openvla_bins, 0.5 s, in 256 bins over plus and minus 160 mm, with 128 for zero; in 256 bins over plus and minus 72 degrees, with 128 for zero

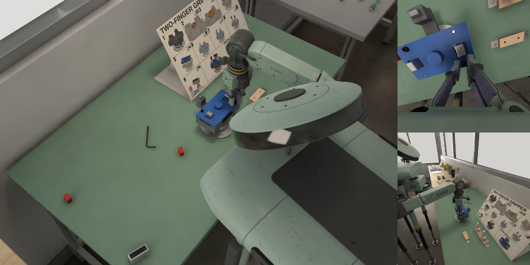R 123 -113 1400, 0 60 80, 83 -45 33, 13. Base. Camera 1173, 0 -60 -80

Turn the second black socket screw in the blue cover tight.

128 127 129 128 182 200 15 128 128 128
